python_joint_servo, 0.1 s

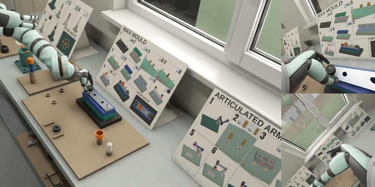R joints 126 51 -65 132 -140 80 -13, 352 100 502, 20 96 -17, 88 -26 -40, 81, tips 13 -10 103, 18 89 104, 3 90 105. L joints 67 60 -72 104 66 -107 172, 572 286 96, 37 -9 -92, -40 -91 -7, 31, tips 12 -9 105, 13 -68 106, 5 -37 62. Torso joints 242. Camera 419 -736 827, 28 76 -59, 95 -29 9
right.servo_j([2.204, 0.899, -1.143, 2.299, -2.449, 1.393, -0.228])
right.gripper.move(0.081)
right.move_thumb(0.013, -0.010, 0.103)
right.move_index(0.018, 0.089, 0.104)
right.move_middle(0.003, 0.090, 0.105)
left.servo_j([1.167, 1.048, -1.263, 1.812, 1.147, -1.866, 2.998])
left.gripper.move(0.031)
left.move_thumb(0.012, -0.009, 0.105)
left.move_index(0.013, -0.068, 0.106)
left.move_middle(0.005, -0.037, 0.062)
torso.move(0.242)

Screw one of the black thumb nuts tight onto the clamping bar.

left.servo_j([0.888, 0.936, -0.920, 1.837, 0.967, -2.024, 3.015])
left.move_index(0.013, -0.069, 0.106)
